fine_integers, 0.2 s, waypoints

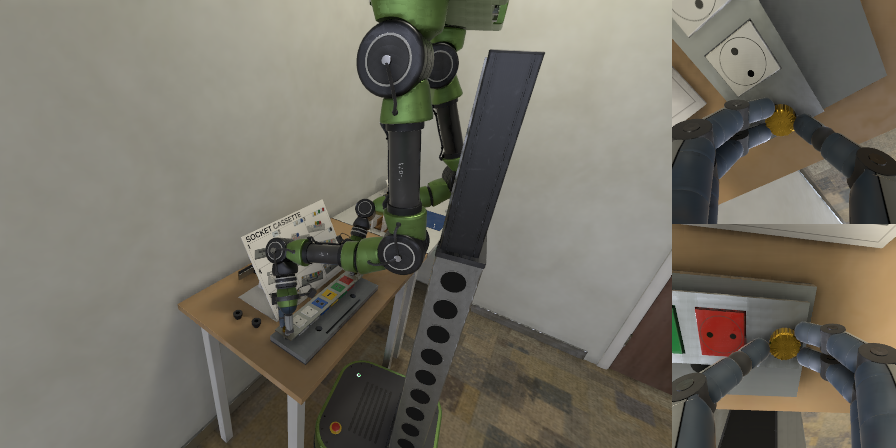R 219 -101 867, 0 -4 -100, 0 -100 4, 20, tips 0 -20 144, 12 17 145, -12 18 146. L 290 269 867, 2 -2 -100, -65 76 -3, 16, tips 0 16 144, 12 -16 146, -12 -17 146. Base. Camera -80 851 1568, 34 -82 -46, -91 -41 6
21946,-10067,86654,31005,-53,-16,2037,0,-2020,14427,1151,1700,14544,-1151,1755,14582,28985,26876,86684,-10857,29351,-474,1562,0,1630,14425,1152,-1595,14577,-1151,-1688,14612,0,0,0

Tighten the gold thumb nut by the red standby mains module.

21799,-9956,86743,29668,9397,102,1905,0,-1939,14397,1151,1646,14526,-1151,1815,14582,29116,26942,86764,-1541,31358,-511,62,0,551,14036,1152,-699,14297,-1151,-792,14315,55,21,3
